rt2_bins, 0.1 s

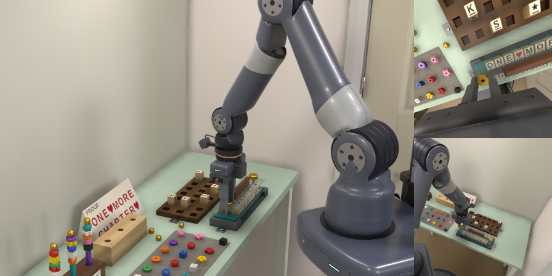R 215 -332 68, 0 0 -100, -80 -60 0, 24. Base. Camera 940 1095 836, -40 -85 -35, -91 42 2

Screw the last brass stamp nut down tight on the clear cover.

0 128 128 128 128 128 128 176 128 128 128
